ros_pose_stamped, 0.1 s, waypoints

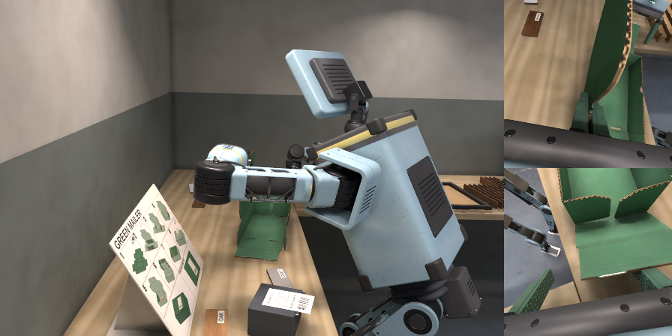R 490 -233 59, -20 53 -82, 89 45 7, 110. L 475 117 181, 32 -62 -71, -89 -45 -2, 3. Base. Camera -367 1242 631, 56 -79 -25, -81 -59 3
right_pose: {position: {x: 0.4898, y: -0.2334, z: 0.0587}, orientation: {x: -0.491, y: -0.819, z: -0.183, w: 0.233}}
right_gripper: {position: 0.1100}
left_pose: {position: {x: 0.4748, y: 0.1168, z: 0.1811}, orientation: {x: 0.786, y: -0.489, z: 0.326, w: 0.192}}
left_gripper: {position: 0.0026}
base: {forward: 0.0000, left: 0.0000, turn_left: 0.000}

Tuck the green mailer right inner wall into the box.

right_pose: {position: {x: 0.4780, y: -0.2172, z: 0.0787}, orientation: {x: -0.483, y: -0.830, z: -0.207, w: 0.188}}
left_pose: {position: {x: 0.4772, y: 0.1136, z: 0.1691}, orientation: {x: 0.795, y: -0.486, z: 0.308, w: 0.189}}
left_gripper: {position: 0.0005}
base: {forward: -0.0001, left: -0.0002, turn_left: 0.000}
